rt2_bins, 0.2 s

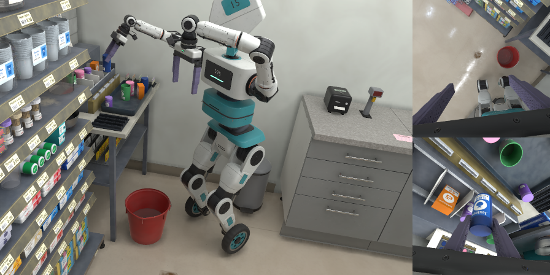R 424 -672 250, 54 -9 -84, 18 98 1, 47. L 428 107 381, 0 0 -100, 0 -100 0, 128. Base. Camera 1307 1252 952, -59 -64 -49, -78 62 12

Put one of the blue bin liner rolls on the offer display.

0 125 105 137 128 130 100 172 128 128 128 128 128 128 0 128 128 128
